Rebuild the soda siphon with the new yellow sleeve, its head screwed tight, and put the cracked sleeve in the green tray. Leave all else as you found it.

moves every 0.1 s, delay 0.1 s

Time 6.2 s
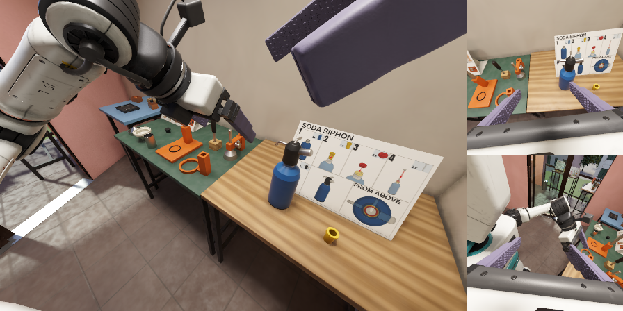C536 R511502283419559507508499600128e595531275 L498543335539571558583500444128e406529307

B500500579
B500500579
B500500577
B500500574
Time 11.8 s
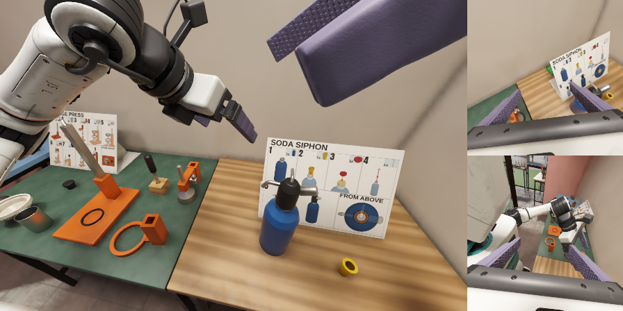C536 R511502283419559508508499600128e595531274 L499543335539571558583500444128e407529307

B500500440
B500500446
L499499500 B500500452
B500500457
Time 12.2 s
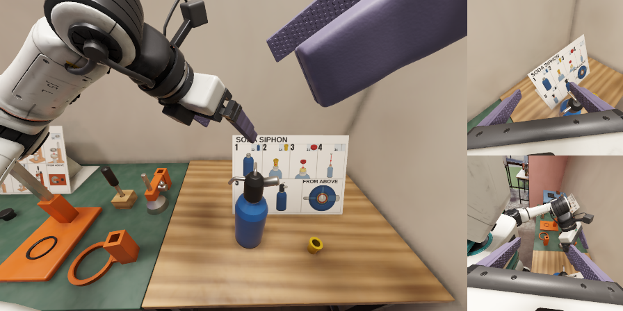C536 R511502283419559508508499600128e595531274 L499543335539571558583500444128e407529307

B500500463
B500500470
B500500477
R499500500 L499500500 B500500484
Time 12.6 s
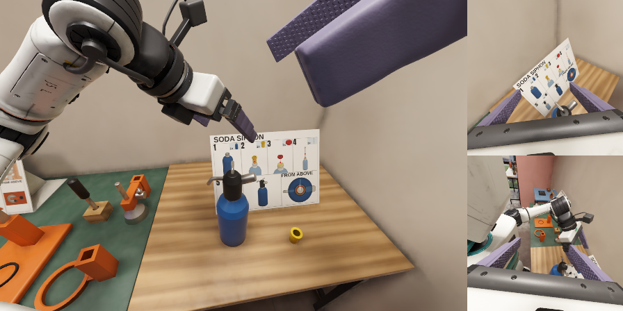C536 R511502283419559508508499600128e595531274 L499543336539571558583500444128e406529307

L499500500500499500500 B500500491
hold
hold
R500512503500501501500e512508494
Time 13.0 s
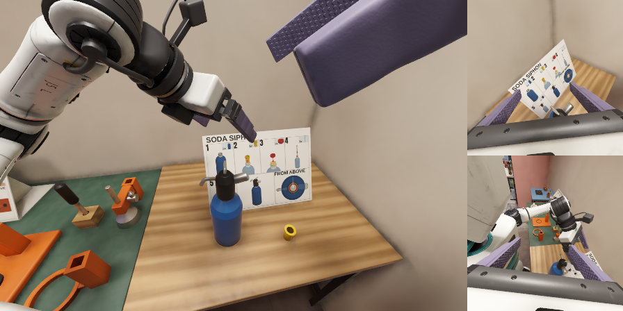C536 R511502283419559508508499600128e595531275 L499543336539571558583500444128e407529307

R501527507500502502500e520521490
R502542511500504503500e518538490 Le499500500
R502552513500506503500
R501559514500507503500
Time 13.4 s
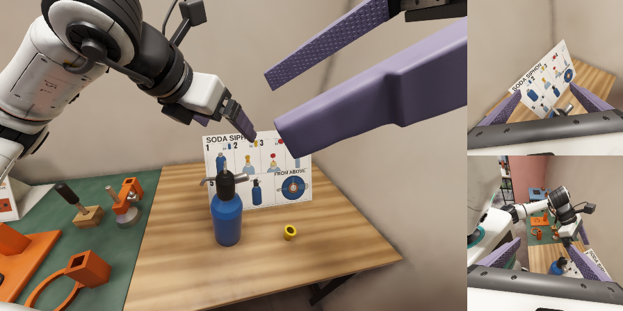C536 R511516287418556512513499599128e603546270 L499543335539571558583500444128e407529307

R501561514500508503500
R501562515500509503500
R501562516501509503500e508554466 L500500500500501500500
R501562516501511503500e505551462 L502501497502507498500
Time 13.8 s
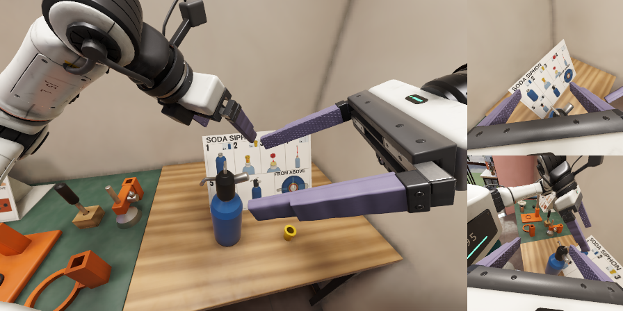C536 R512539292417552521524499597128e608565261 L499543335539571558583500444128e407529307

R500561516501512503500e503546458 L504503494504515497460
R499562516501513503500e499542455 L505505490504524497460
R499562517501514502500 L506505488502532497460
R499559518500515502500 L505505487500537499500
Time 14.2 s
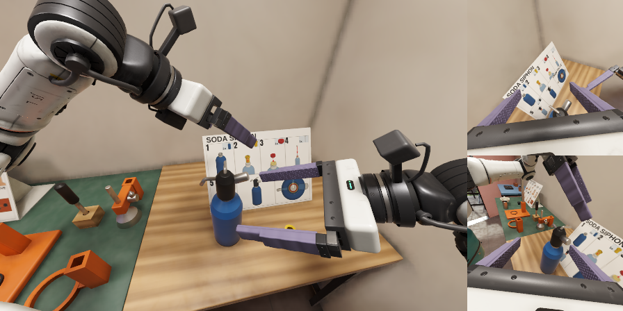C536 R512567300420547536541499591128e609586242 L501544333553568551569501427128e399534303

R498554518501514502500 L504506486499539501500
R496543515501512502500 L503506486499540503464
R495529511500509501500 L501506486500540506500
R497515507500505500500 L499506486501540508500
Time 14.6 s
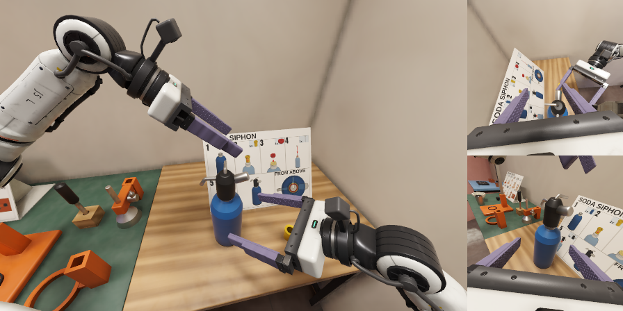C536 R510590307427544553559500581128e605599226 L502546327572569513517500402088e394542299

R500505502 L498506487502540509500
L497506488504539509500
L496506490505539509500e540488520
L495506492507539509500e536476514
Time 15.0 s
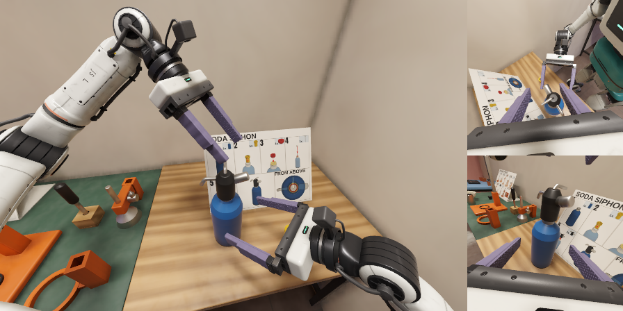C536 R510594308430544556562500578128e602601224 L501549321555578470451501413076e414540311

L495506493509538509500e530465509
L494505494510538508500e526461504
L494505496511538506500e523461500
L495505498512538504500e521463497
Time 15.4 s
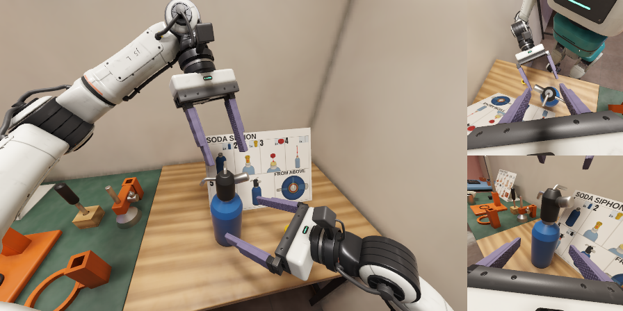C536 R510594308430544556562500578128e602601224 L499552318522588458411501455076e426524314

L495504499513538503500e517464494
L496504500514538501500e512464491
L497504501514538499500e505466488
L498504502514537497500e499467485
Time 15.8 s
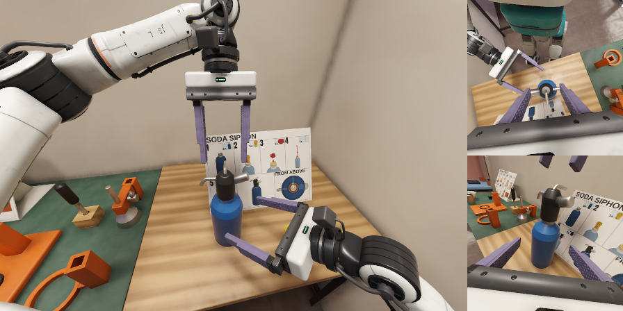C536 R510593308430544556562500578128e602601224 L497554317499595468400501505076e431512311

L499503502513537495500e494474486
L500502501512536494500
L502502501510533493500e486499497
L502502501507525493500
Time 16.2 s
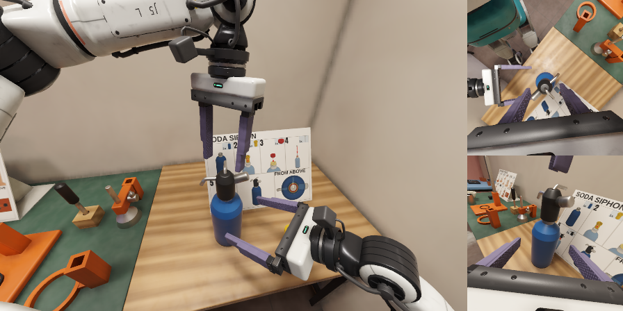C536 R510593308430544556562500578128e602601224 L497555318494599491419500558075e429502306

L501501501505517495500
L501501501503509497500
hold
hold
